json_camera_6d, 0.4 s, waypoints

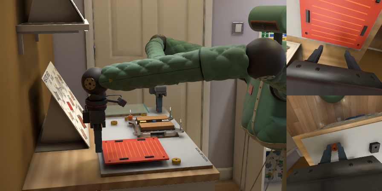R 74 64 1771, 2 97 24, 17 23 -96, 20. L -146 158 1223, 1 97 23, 16 23 -96, 70. Base. Camera 501, -1 -97 -23
{"right": {"position": [0.074, 0.064, 1.771], "rotation": [0.985, -0.056, 0.161, 0.170, 0.230, -0.958], "gripper": 0.020}, "left": {"position": [-0.146, 0.158, 1.223], "rotation": [0.987, -0.048, 0.155, 0.162, 0.230, -0.960], "gripper": 0.070}, "base": [0.000, 0.000, 0.000]}

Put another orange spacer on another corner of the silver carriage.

{"right": {"position": [0.074, 0.059, 1.769], "rotation": [0.985, -0.056, 0.161, 0.170, 0.230, -0.958], "gripper": 0.000}, "left": {"position": [-0.146, 0.158, 1.223], "rotation": [0.987, -0.048, 0.155, 0.162, 0.229, -0.960], "gripper": 0.070}, "base": [0.000, 0.000, 0.000]}
